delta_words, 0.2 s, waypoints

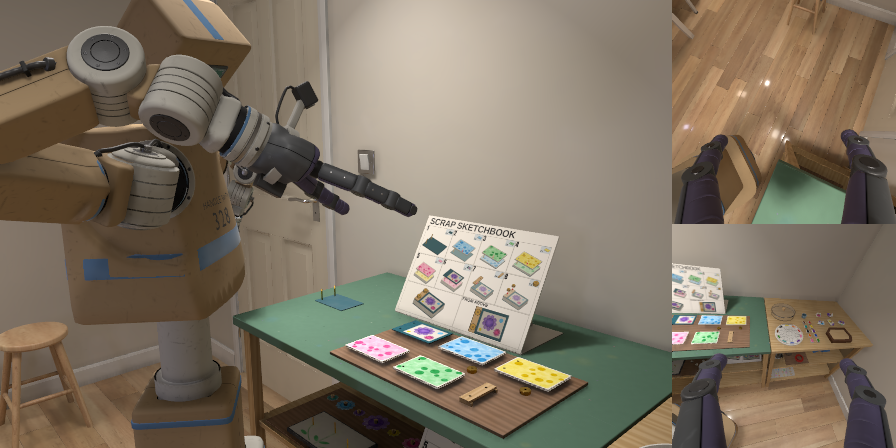R 33 115 660, 79 53 32, 45 -14 -88, 126, tips 0 -74 146, 0 74 147. L -372 449 1668, -38 91 18, 42 0 91, 126, tips 0 75 146, 0 -74 147. Base. Camera 597, -1 20 98, 100 3 0

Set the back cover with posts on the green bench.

R left 1 L right 0 tipaway 0i500500500 B505496448
